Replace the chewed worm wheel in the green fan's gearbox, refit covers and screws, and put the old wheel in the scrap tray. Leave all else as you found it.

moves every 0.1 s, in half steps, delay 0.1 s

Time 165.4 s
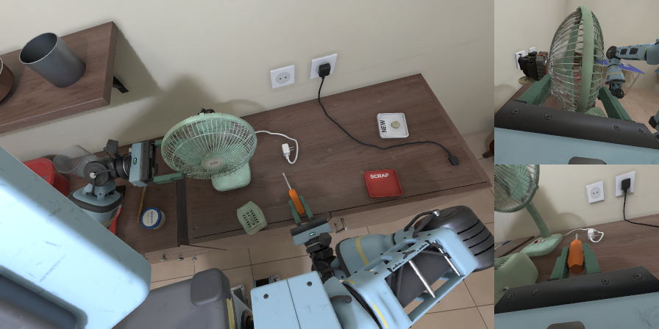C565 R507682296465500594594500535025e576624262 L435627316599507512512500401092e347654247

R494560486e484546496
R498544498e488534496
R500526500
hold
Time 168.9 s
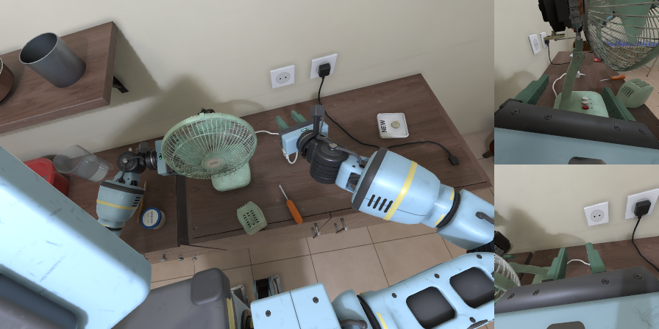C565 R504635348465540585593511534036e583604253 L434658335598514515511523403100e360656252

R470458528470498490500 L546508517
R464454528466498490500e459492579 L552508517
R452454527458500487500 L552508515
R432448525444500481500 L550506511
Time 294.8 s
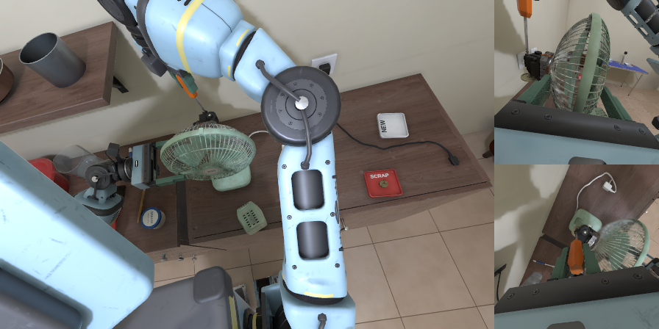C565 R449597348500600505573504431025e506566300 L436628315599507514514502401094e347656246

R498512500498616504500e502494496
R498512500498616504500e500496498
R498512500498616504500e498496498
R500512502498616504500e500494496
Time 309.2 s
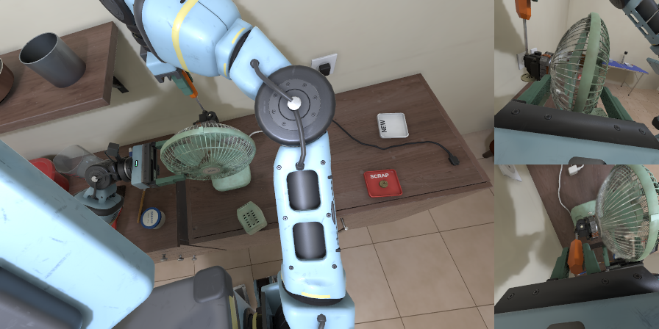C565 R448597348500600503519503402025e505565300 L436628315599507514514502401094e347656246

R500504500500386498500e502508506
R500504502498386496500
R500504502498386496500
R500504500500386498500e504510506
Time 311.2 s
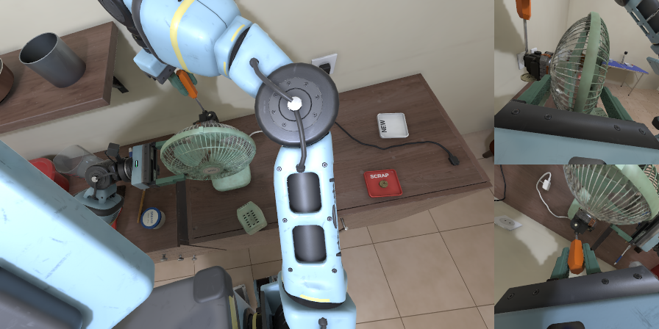C565 R448597348500600504434503425025e506562299 L436628315599507514514502401094e347656246

R500512500498616504500e498492496
R500512500498616504500e500492494
R500512500498618504500e498492494
R500512500498618504500e500490492
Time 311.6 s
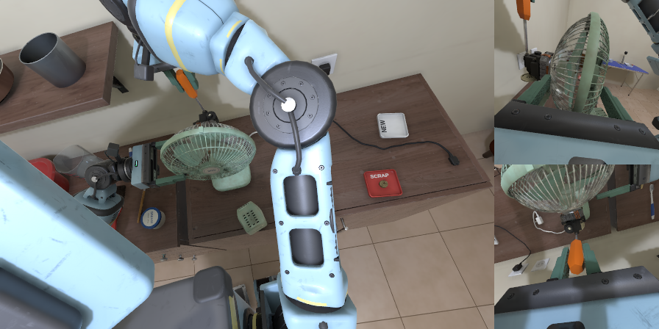C565 R449597348500600504400500501025e505560297 L436628315599507514514502401094e347656246

R500512500498616504500e498490494
R500512500498616504500e498490494
R500512500498616504500e498490492
R500512498498616504500e496490494
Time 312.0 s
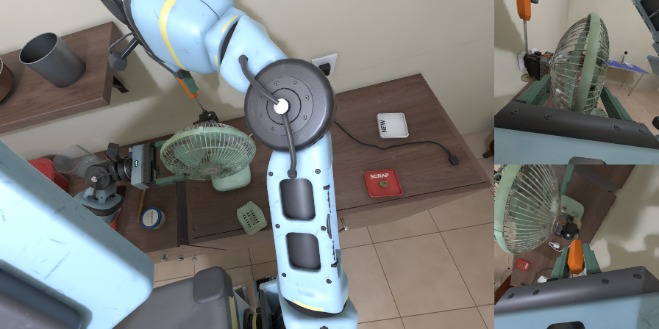C565 R449597348499600504436497577025e504557295 L436627315599507514514503401094e347655246

R500512498498610502500e496490492
R500512498498570502500
R500512500498526500500
hold
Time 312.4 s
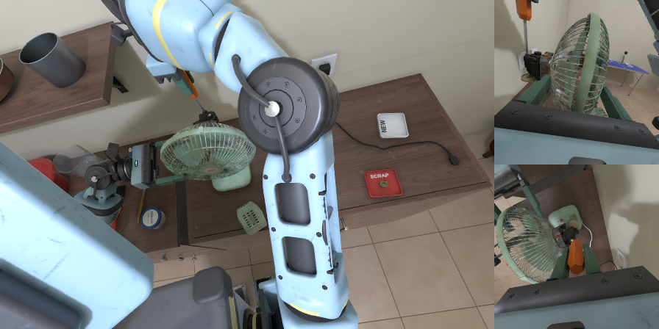C565 R449598348499600504502496600025e504554294 L436627315599507514514503401094e347655246

hold
R500508502498478498500
R500504504498452498500
R500504504498424498500
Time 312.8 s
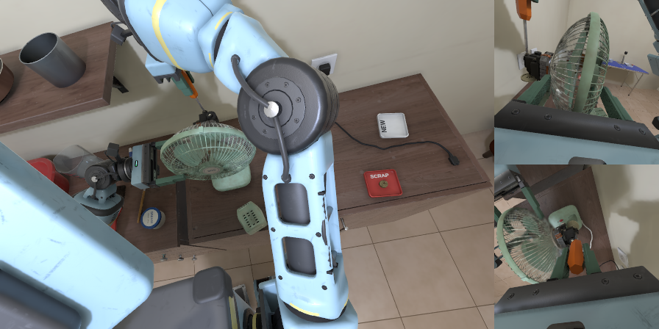C565 R449598348500600504496496600025e503555294 L436628315599507514514503401094e347655246

R500504504498400498500e502512508
R500502502498388496500
R498502502500386496500
R500504502500386496500e502512508
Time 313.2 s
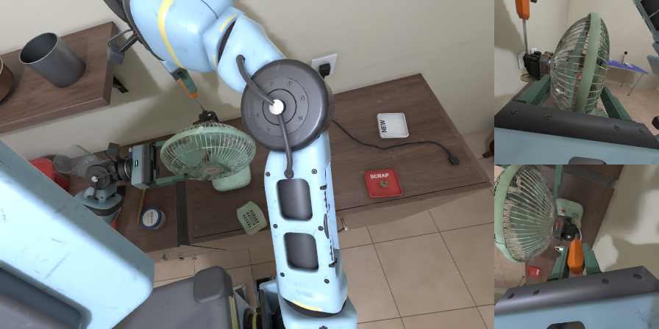C565 R449597349500600503433498574025e504558296 L436628315599507514514502401094e347656246

R500504502500386498500
R498504502500386498500
R498504502500386496500e502510506
R498504502500388496500
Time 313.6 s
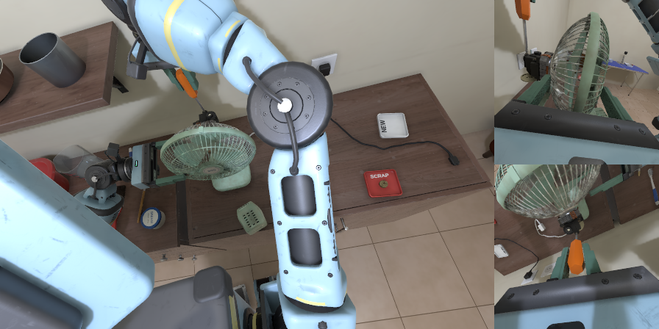C565 R448597349500600503400500497025e504561298 L436628315599507514514502401094e347656246

R498504502500388498500
R500504502498386498500e504510504
R500504502500386498500
R498504500500386496500
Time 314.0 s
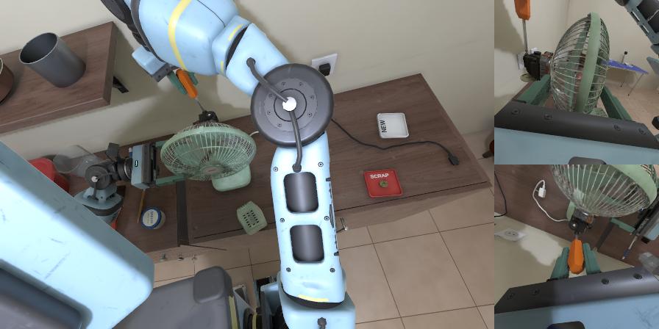C565 R448597349500600503437502422025e504563299 L436628315599507514514502401094e347656246

R498504500500386496500
R498502500500386498500e504508504
R500504500498386498500
R500504500500386498500
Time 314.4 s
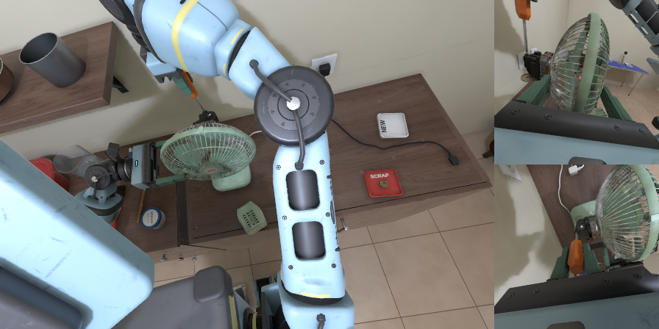C565 R448597348500600503519503402025e505565300 L436628315599507514514502401094e347656246

R500502500500386498500e502508506
R500504500498386496500
R500504500500386496500e502504502
R500504500500386498500
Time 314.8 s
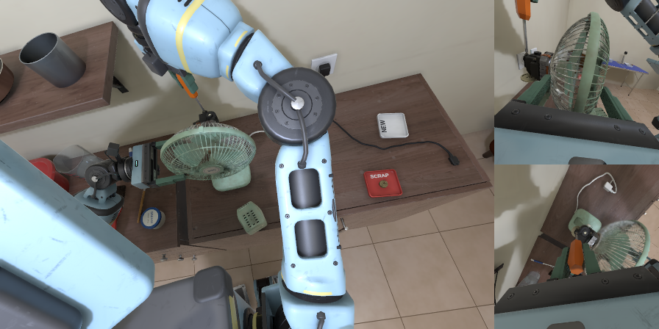C565 R448597348500600503587502451025e505567301 L436628315599507514514502401094e347656246

R500504500498398498500
R500508500498458500500
R500514496500526502500
R500514496500576502500e508496498
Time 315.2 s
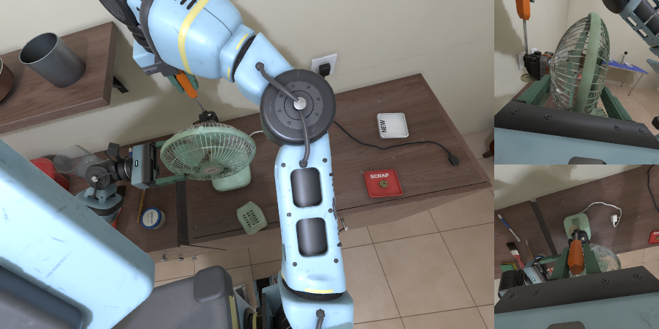C565 R449597348500600503599500512025e505569302 L436628315599507514514502401094e347656246

R498514498496602504500e500494498
R498514500496614504500e498496498
R498514500496616504500e498496498
R498514500496616504500e496494498
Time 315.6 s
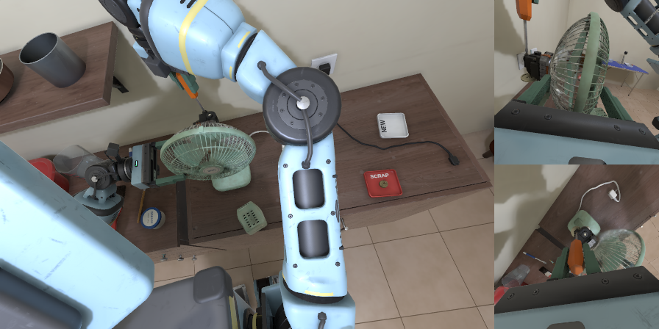C565 R449598348499600505585503447025e506567301 L436628315599507514514503401094e347656246

R498514500496616504500
R498514500496616504500
R498514500498618504500e498496498
R498514500498618504500e500494496
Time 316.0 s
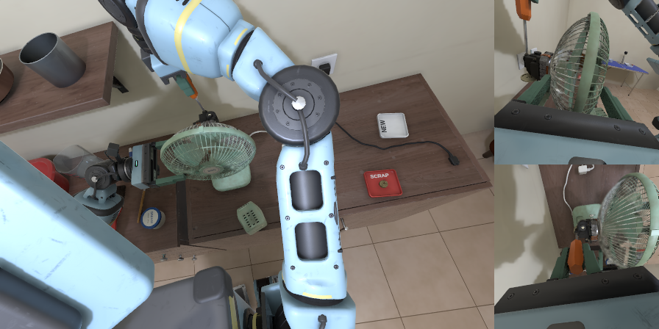C565 R448598348500600504516504401025e506565300 L436628315599507514514503401094e347656246

R500514500496616504500e500494496
R500514500496616504500e500494496
R500514500498616504500e500494496
R500514500498616504500e500494496
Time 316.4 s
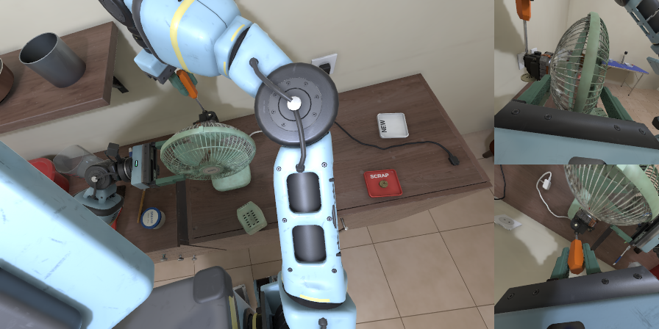C565 R448598348500600504435503424025e506562299 L436628315599507514514502401094e347656246

R500514500498618504500e500494496
R500514500498618504500e498492496
R500514500498616504500e498492494
R500514500498616504500e498492494
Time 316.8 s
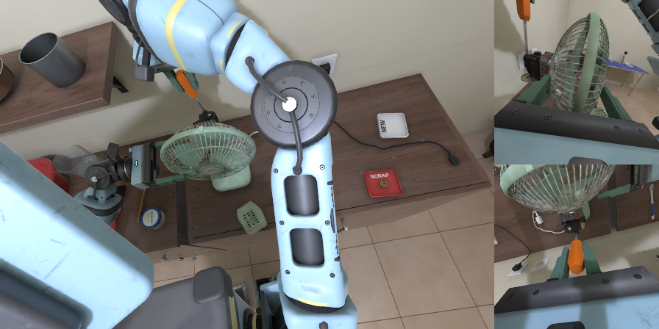C565 R448598348500600504400500501025e505560297 L436628315599507515514503401094e347655246

R502514500498616504500e498490494
R502514500498616504500e498490494
R502514500498618504500e496490494
R500514498498618504500e496490494
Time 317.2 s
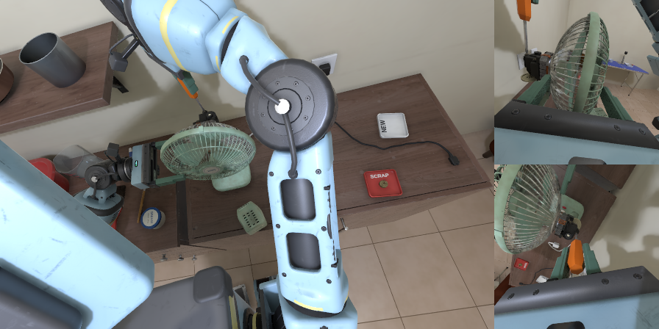C565 R449598348499600504435496576025e505557295 L436628315599507515514503401094e347656246

R500514498498610504500e496490494
R500514500496568502500e496496496
R500514500496526500500
hold
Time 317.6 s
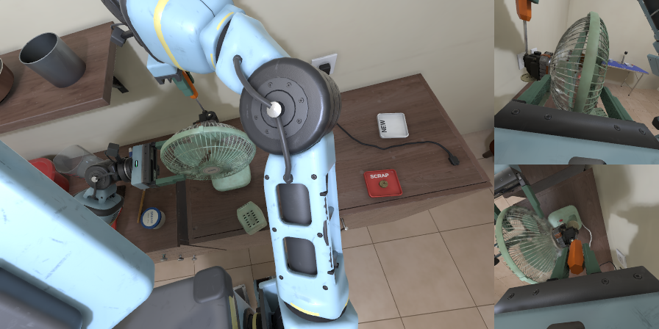C565 R449598348499600504501496600025e504554294 L436628315599507515514503401094e347656246

hold
R500508502496478498500
R500504506496452498500
R500504506498424498500
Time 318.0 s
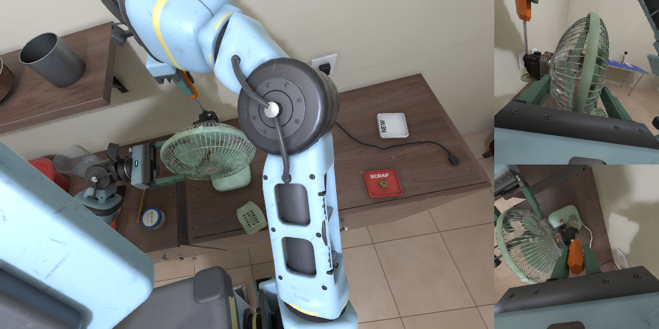C565 R449598348500600504496496600025e503555294 L436628315599507515514503401094e347656246

R500504504500400498500e502512510
R498504504500388496500
R498504502500386496500
R500504502500388498500e506508506
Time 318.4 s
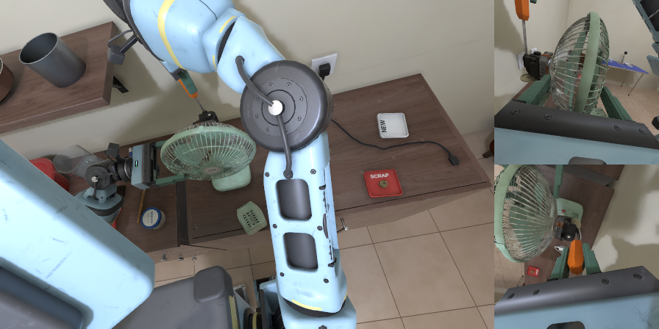C565 R448598349500600502432498573025e503558296 L436628315599507514514502401094e347656246

R500504502500388498500
R498504502500386498500
R498504502500386498500e502514510
R498504502500388498500
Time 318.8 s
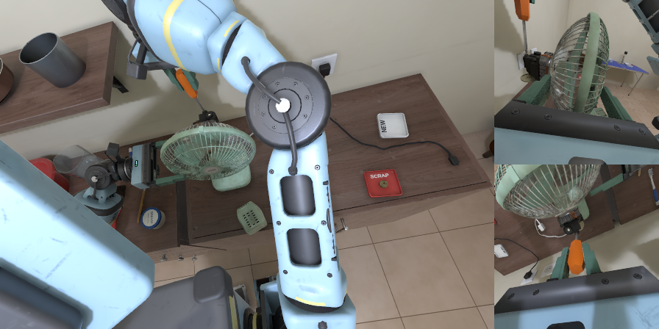C565 R448598349500600503400500496025e504561298 L436627315599507514514503401094e347656246

R498504502500386498500
R498504502500386498500e502510506
R498504502500386498500
R498504502500386498500
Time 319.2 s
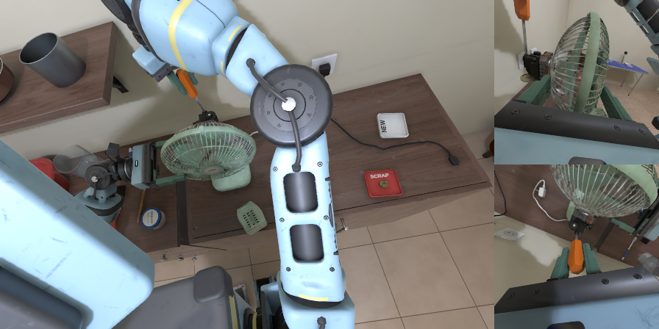C565 R448598349500600502438502422025e504563299 L436628315599507514514502401094e347656246

R498504502500388498500e504508504
R498504500500388498500
R498504500500386498500
R500504500500386498500e506510504
